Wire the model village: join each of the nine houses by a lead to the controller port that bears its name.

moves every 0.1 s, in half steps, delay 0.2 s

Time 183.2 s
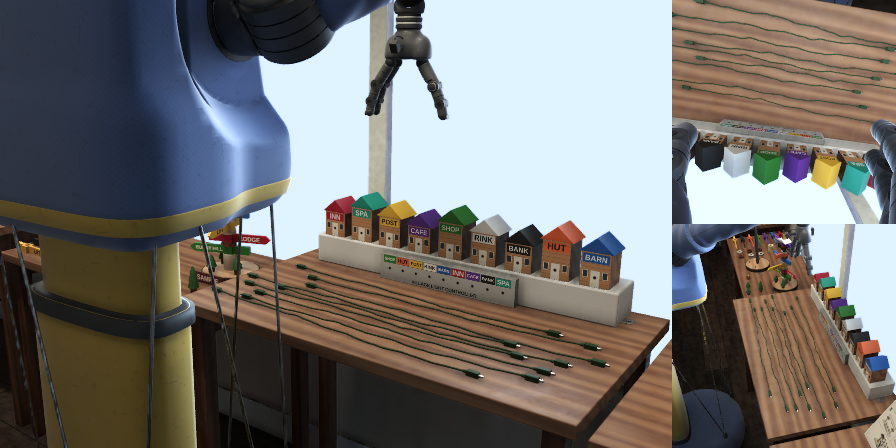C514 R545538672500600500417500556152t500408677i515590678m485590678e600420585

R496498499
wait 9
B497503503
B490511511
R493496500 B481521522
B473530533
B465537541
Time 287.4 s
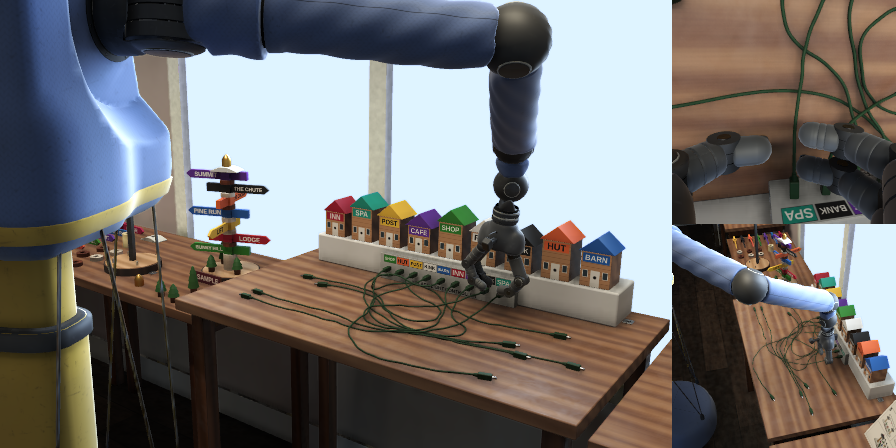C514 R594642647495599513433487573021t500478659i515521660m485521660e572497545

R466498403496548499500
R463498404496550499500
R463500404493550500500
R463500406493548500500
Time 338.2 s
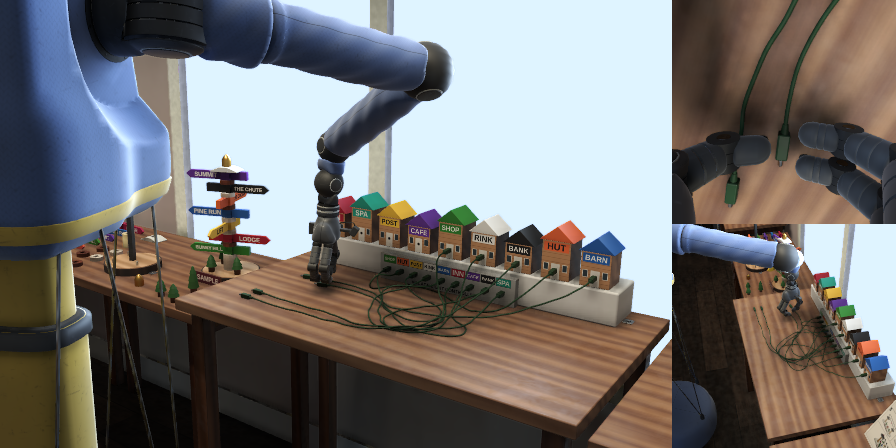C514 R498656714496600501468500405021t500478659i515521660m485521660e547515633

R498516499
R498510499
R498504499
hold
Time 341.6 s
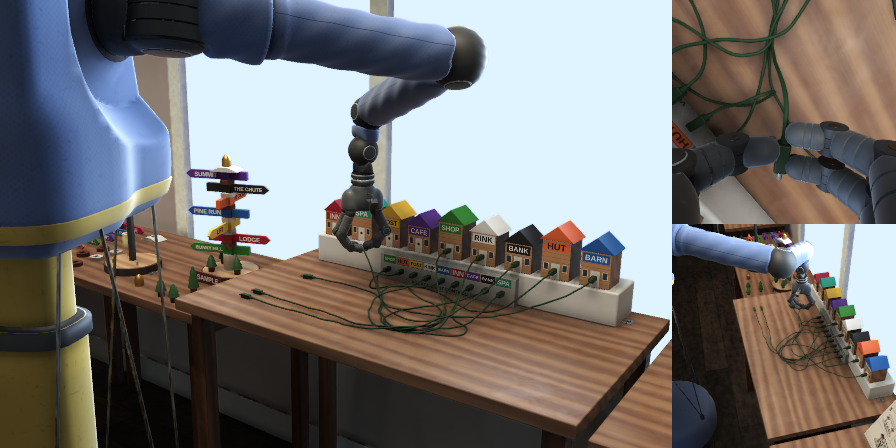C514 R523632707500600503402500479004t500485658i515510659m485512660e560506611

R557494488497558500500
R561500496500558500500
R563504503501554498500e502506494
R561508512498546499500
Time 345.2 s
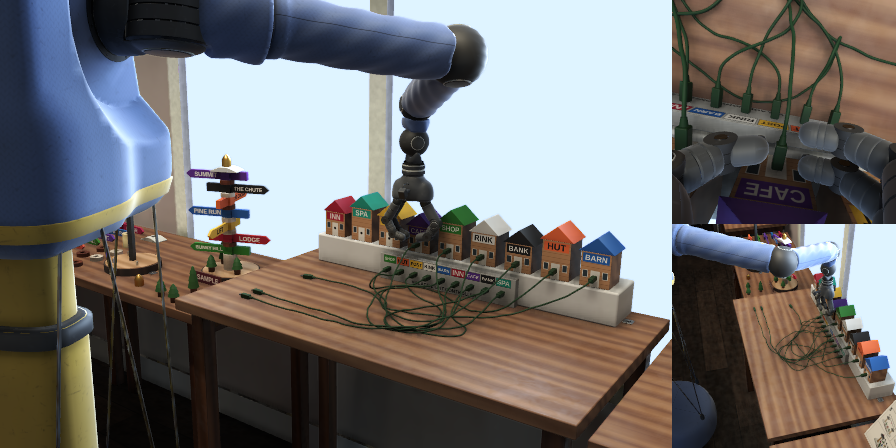C514 R552627712500600500412500547023t500476659i515521660m485522660e562504608

R417496477500448500500
R420504496499448502500
R424512510499448502500
R429514521500448500500e483504542
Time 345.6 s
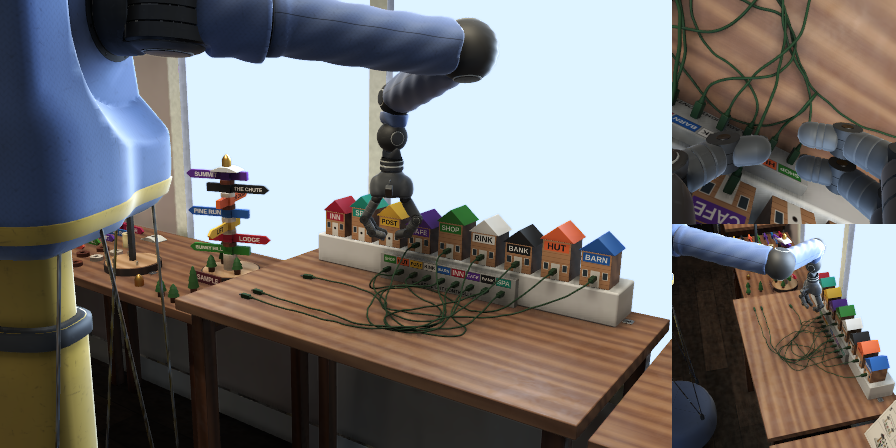C514 R536624705501600501401501514020t500478659i515520660m485521660e563504607

R433516524502446501500e480506545
R434516530502446501500e477508550
R437520530502448501500e476510547
R439522534502448501500
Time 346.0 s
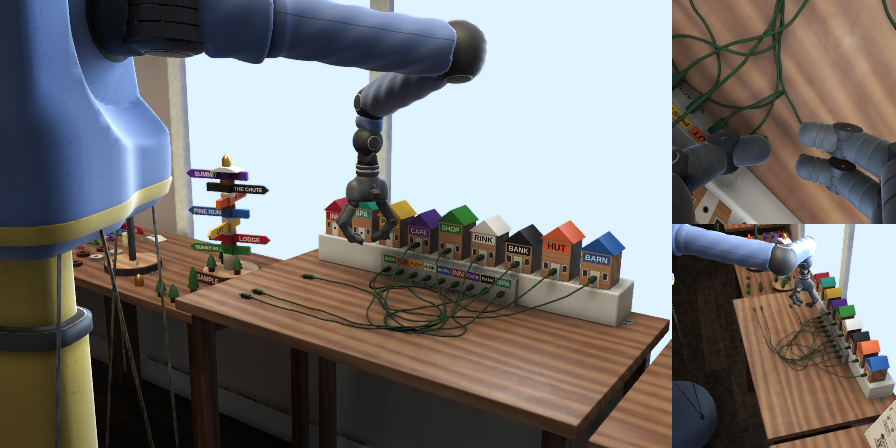C514 R522628710500600501403500474020t500478659i515520660m485521660e558504616

R440522535502448501500
R440526535503448500500
R439528537503448500500
R437530540502448501500
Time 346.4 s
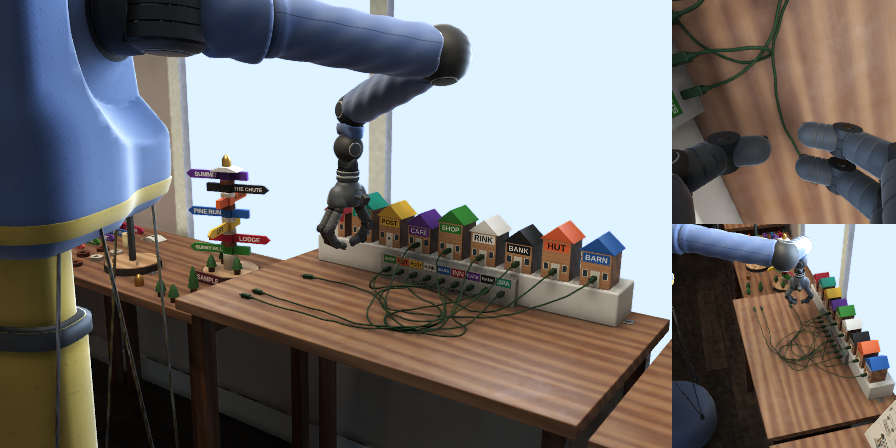C514 R509634717499600501421500439020t500478659i515520660m485521660e552507627

R436536541502450501500
R435544538502454501500e452520562
R444552533502466501500
R456552527503478500500
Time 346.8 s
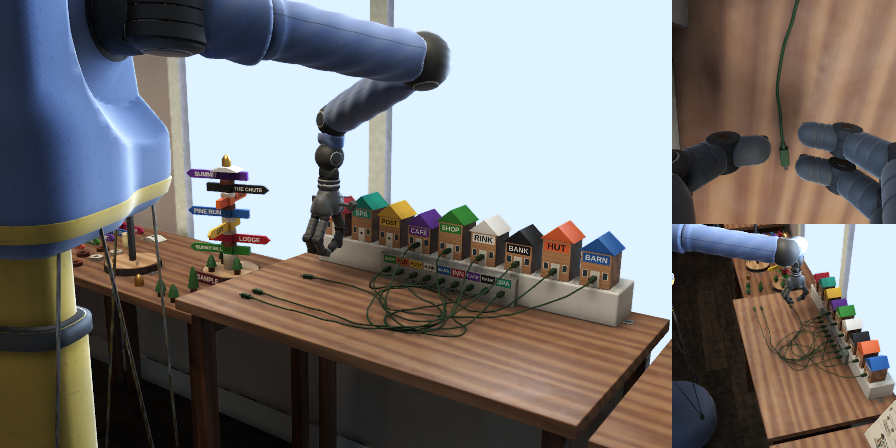C514 R496642726497600501449500414020t500478659i515520660m485521660e543510640

R472548514503490500500
R486534505
R496516499
hold
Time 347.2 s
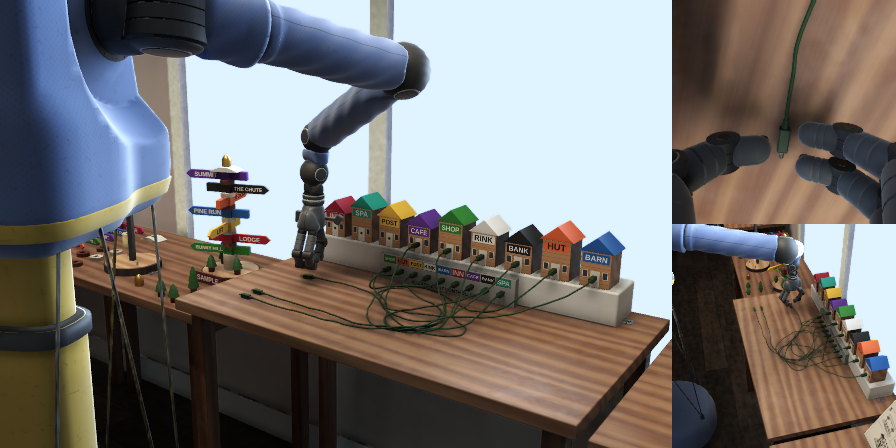C514 R488653731497600501462500407020t500478659i515520660m485521660e537516646

R498496499
hold
R498498499
R498506496500502500500
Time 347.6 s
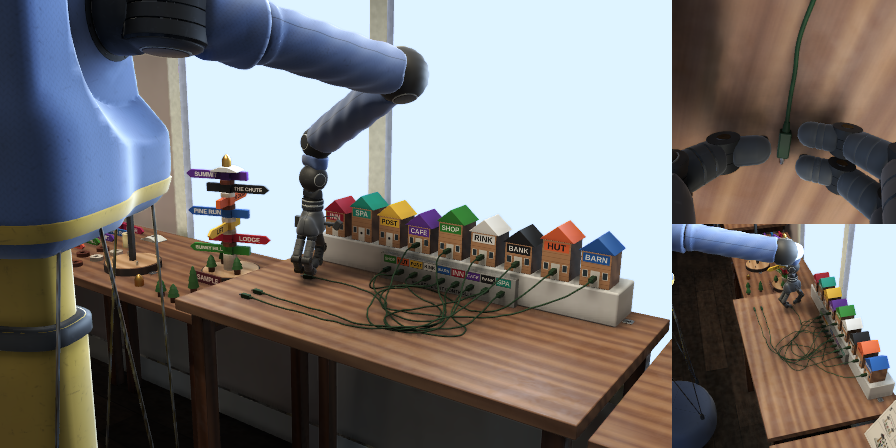C514 R488655731497600502462500408020t500478659i515520660m485521660e537517646

R499514494498504499500
R500518497498504499500
R498518499
R498514499
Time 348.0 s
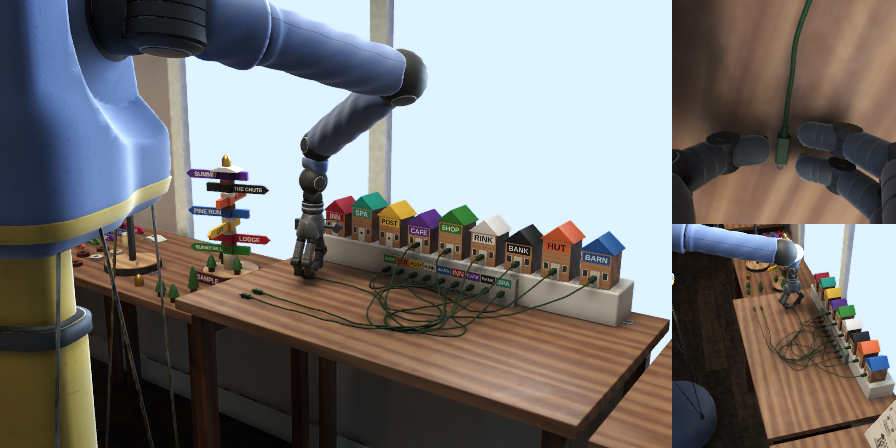C514 R488657730497600501460500408020t500478659i515520660m485521660e536518646

R498508499
R498502499
hold
hold
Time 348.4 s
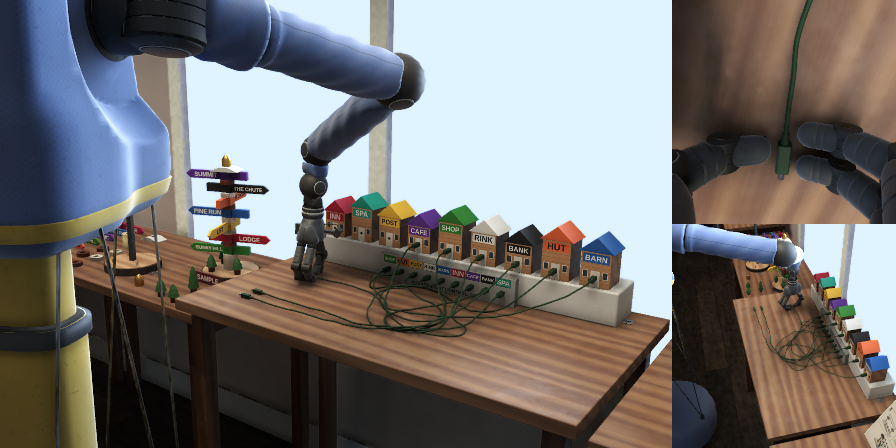C514 R488660731497600501460500408020t500478659i515520660m485521660e535520647

R497498498502500501500t500504500i500495500m500495500
R497494498
Rt500504500m500495500
Rt500503500i500495500m500495500
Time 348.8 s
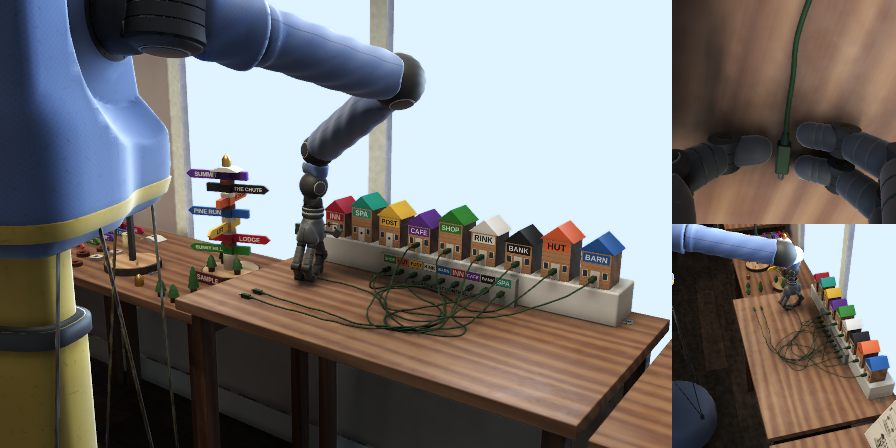C514 R488660730497600501460500408014t500481659i515517660m485518660e536520646

Rt500503500m500495500
Rt500504500i500495500m500495500
Rt500499500i500495501m500500499
Rt500502498i500498499m500497498
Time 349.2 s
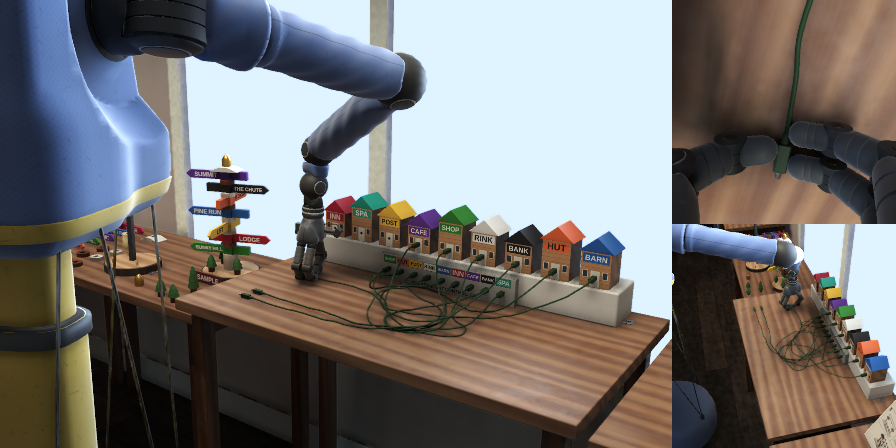C514 R488660730497600502460500408007t500484659i515512660m485513661e536520646

Rt500509495i500493496m500491496
Rt500516491i500489493m500486493
Rt500517490i500488492m500486492
R500494497i500488493m500486492
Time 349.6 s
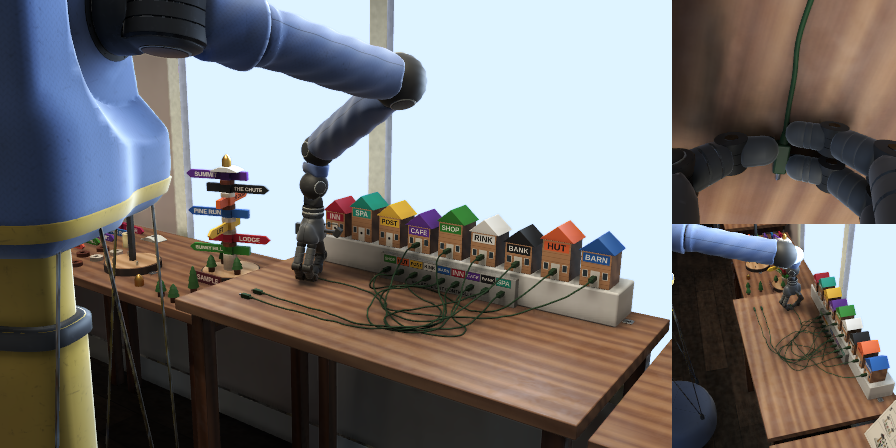C514 R488660731496600502460500408004t500484658i515510660m485512660e536520646

R505476494500502500500i500488493m500485492
R516458489500506500500
R524446485500522500500
R529442482500538500500e529476472
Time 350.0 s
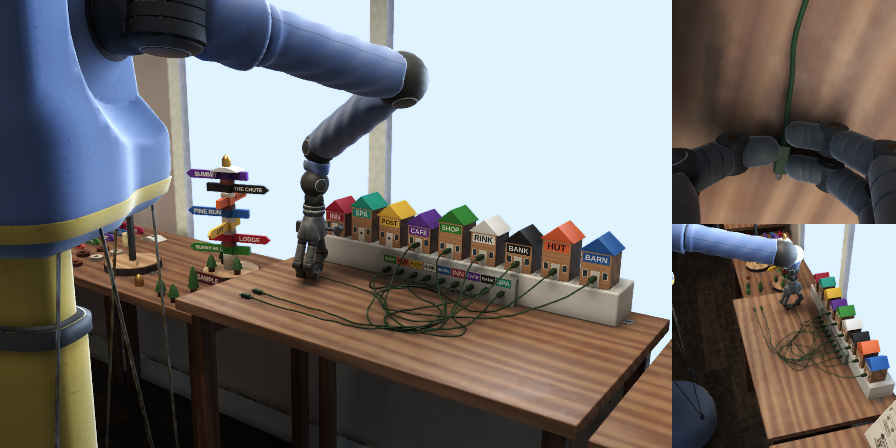C514 R490656729497600502458500409004t500485658i515510659m485512660e538518644

R533444480498550499500
R532448482497554500500
R527454481499554502500
R529456482498554499500
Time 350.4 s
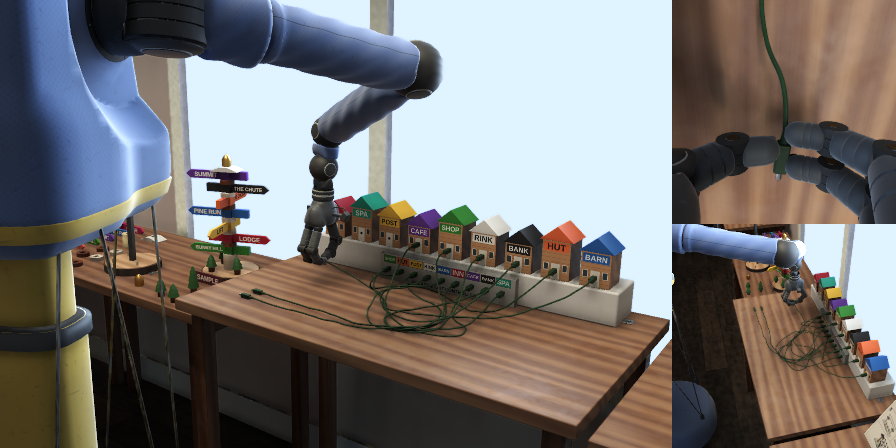C514 R497644726497600503430500428004t500485659i515510659m485512660e545513637

R526456482498554499500
R526456482498556499500
R529462482499556502500e518490473
R533468483499554502500
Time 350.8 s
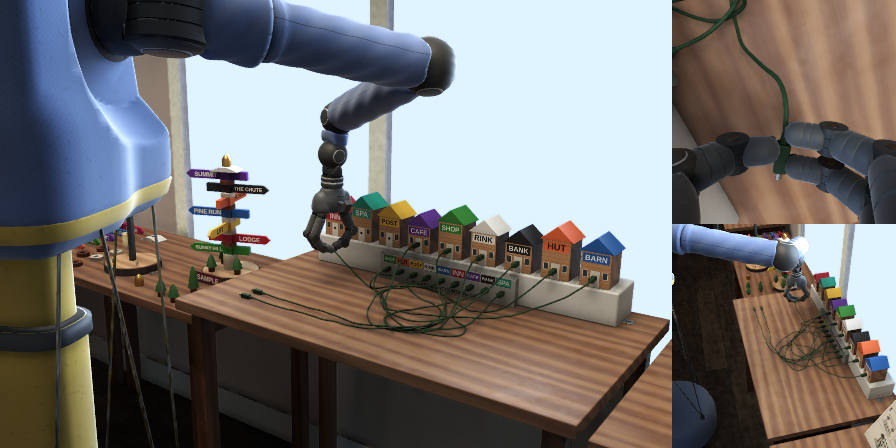C514 R503635722499600503407500462004t500485659i515510659m485512660e550511630

R539478485498554499500
R545486484498556499500
R549490489497556500500
R553496493497554500500
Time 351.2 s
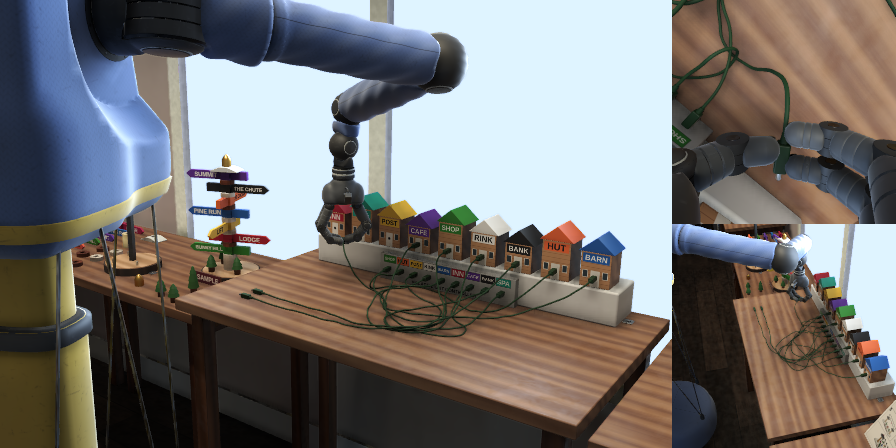C514 R512631719500600503400500503004t500485659i515510659m485512660e554510623

R554502501498554499500
R557506508500552500500e501508496
R554508519500544500500e496506505
R551508526501534498500
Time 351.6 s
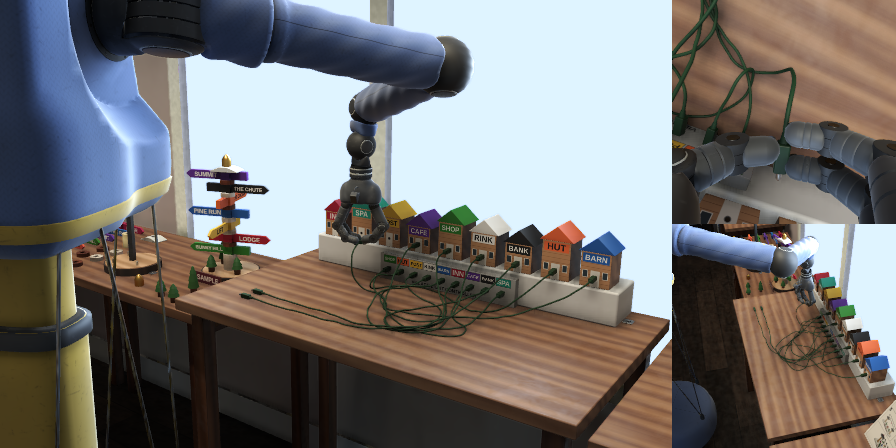C514 R524632719500600502409499542004t500485659i515510659m485512660e555512620

R536508528501518498500
R525504524
R510500513
R503496502
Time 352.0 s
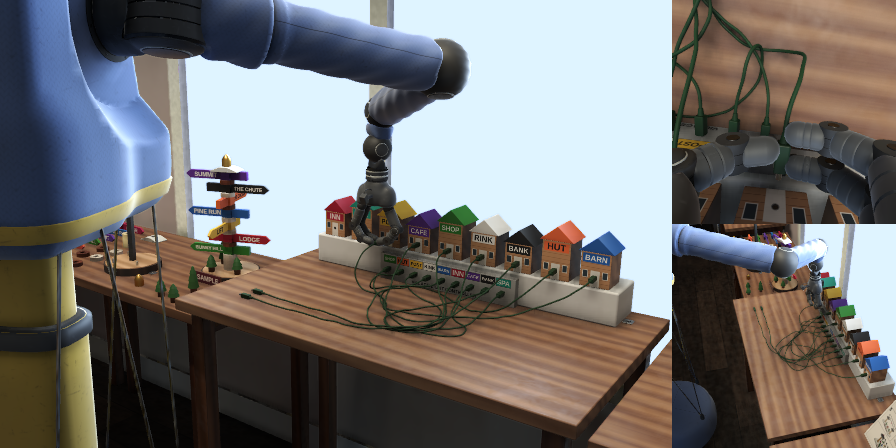C514 R533634725500600502417499556004t500485659i515510659m485512660e554513623

hold
hold
hold
hold
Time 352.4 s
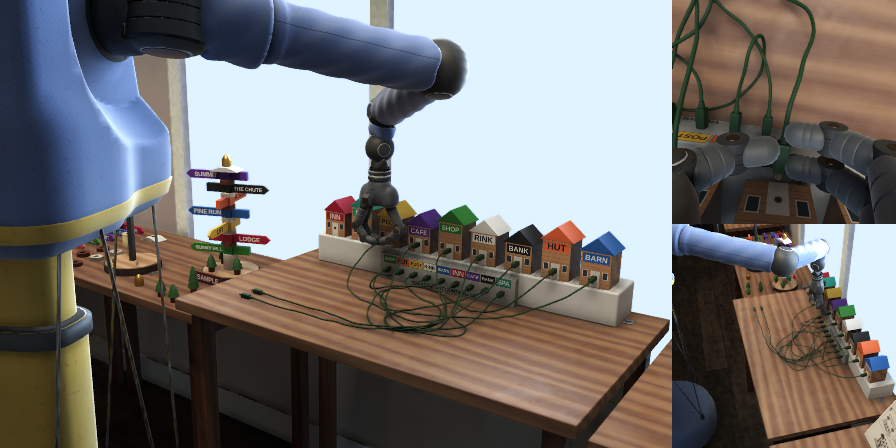C514 R534634725501600502417499556004t500485659i515510659m485512660e554513623

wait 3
R504496508497496500500
R508494516493494502500
R510494520
R508496516497498500500
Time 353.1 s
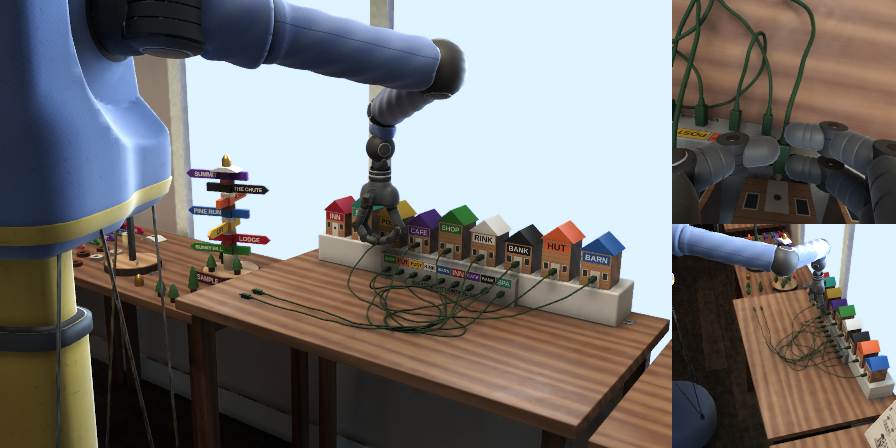C514 R535634727500600500416500554004t500485659i515510659m485512660e552513627

R509496512
R505494509
R508496509
R507496510
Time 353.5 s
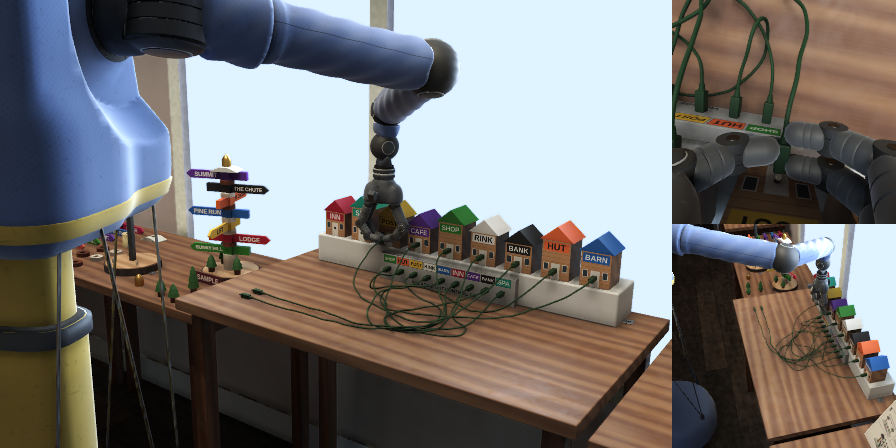C514 R537634730499600499415500553004t500485659i515510659m485512660e550512630

R509496515
R511496516
hold
hold
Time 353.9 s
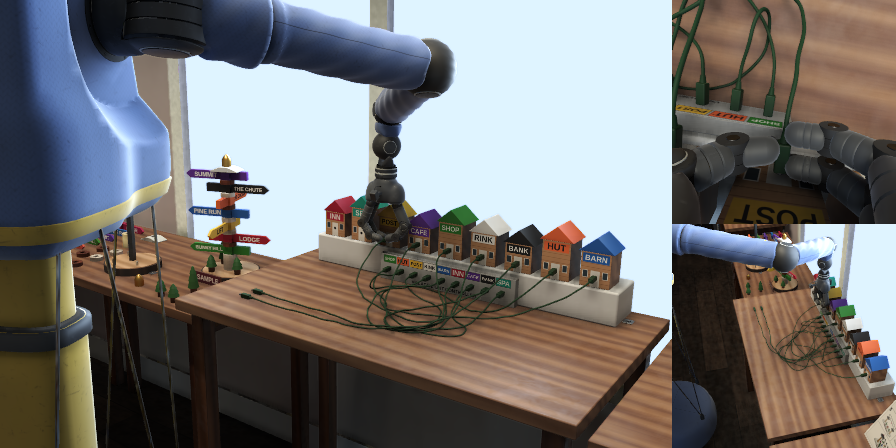C514 R539634732499600498415500553004t500485659i515510659m485512660e549513631

R503496502
R498496499t500511493i500493496m500491495
Rt500501497i500503499m500501498
Rt500494501i500510501m500508500
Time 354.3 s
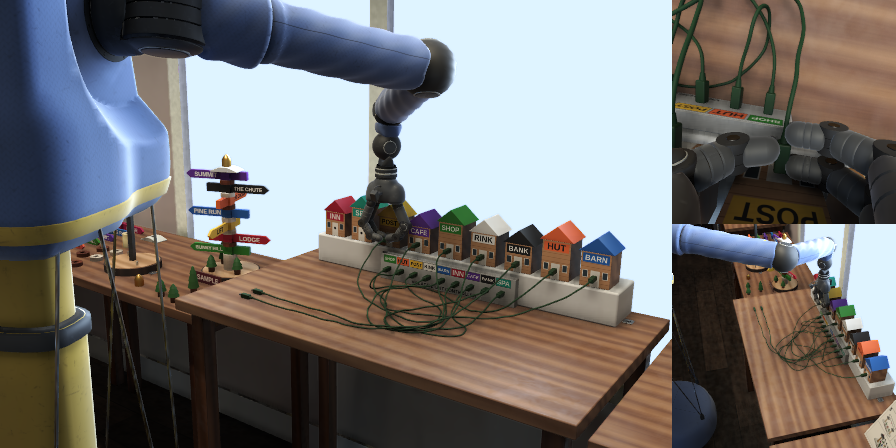C514 R539634732500600499415500553004t500485659i515510659m485512660e549513631

Rt500493501i500511501m500508500
R497490498t500492501i500509501m500508500
R490474490i500503500
R480456480500498500500t500496500m500504500
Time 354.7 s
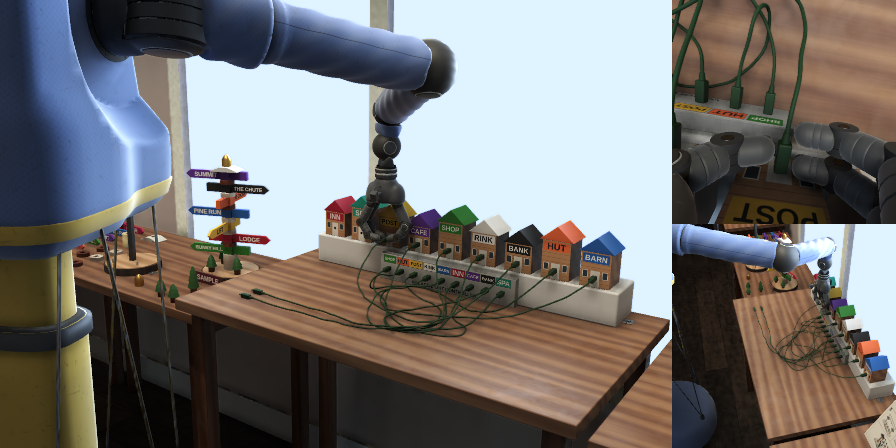C514 R539634732500600499415500553019t500479659i515520660m485520660e549513631

R459452458500488500500t500500499m500500501e521462476
R435458440499474502500t500502500m500498500e524452468
R417472441500462503500e518466476
R405488450500454503500
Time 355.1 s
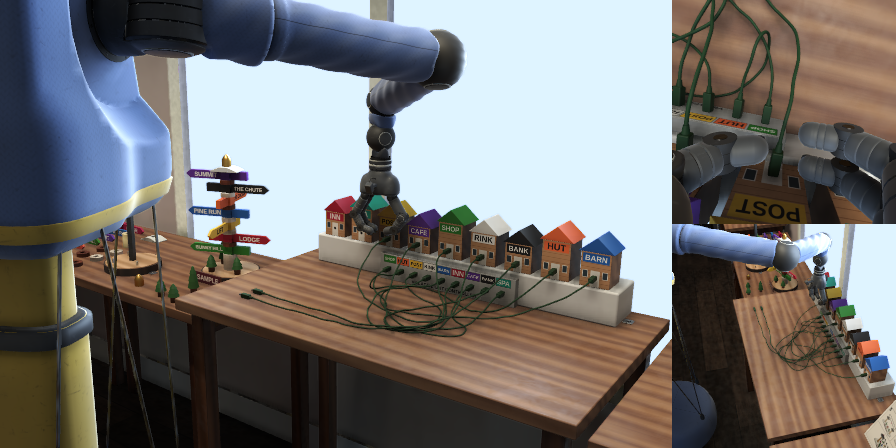C514 R533626726500600500412500548024t500476658i515521660m485523660e553508627

R402504460500450503500m500499500
R404510467502448504500
R408516469501446506500
R412516470499446504500
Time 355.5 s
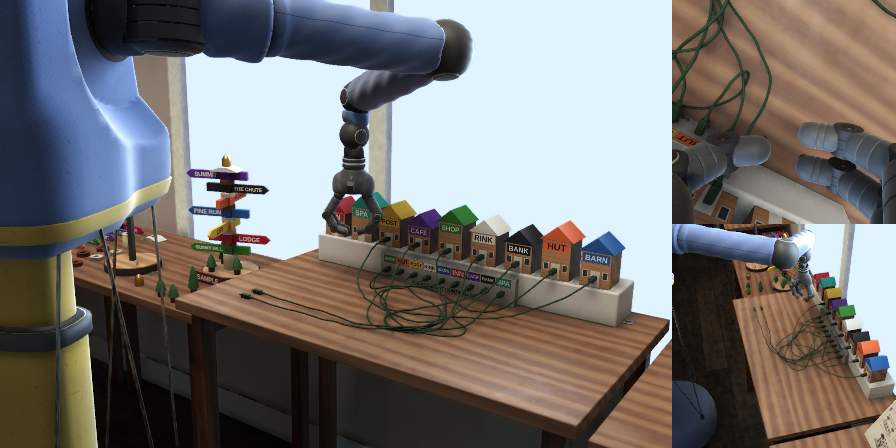C514 R511625715498600501401498511021t500478659i515521660m485521660e555504623

R414520471499446504500
R415522470501446506500e487510520
R414524471501446506500
R412526473501446506500
